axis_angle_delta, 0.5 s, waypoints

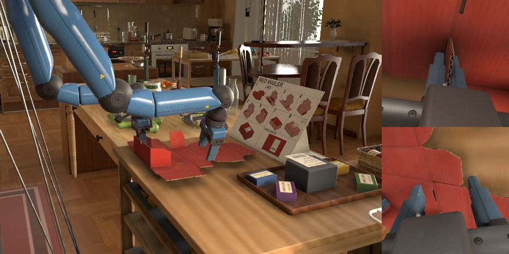R 579 -203 870, 5 44 -90, -8 -89 -44, 60. L 473 117 798, 4 -9 -99, -9 -99 9, 7. Base. Camera -94 -1328 1310, 46 85 -27, 88 -47 1

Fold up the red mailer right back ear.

right position: 0.4 3.1 -5.0; rotation: 0.91 -0.04 -0.41 3.7
left position: -0.1 0.0 -1.1; rotation: 0.50 0.87 -0.03 0.6; gripper: 0.0
base: 0.0 0.0 0.0
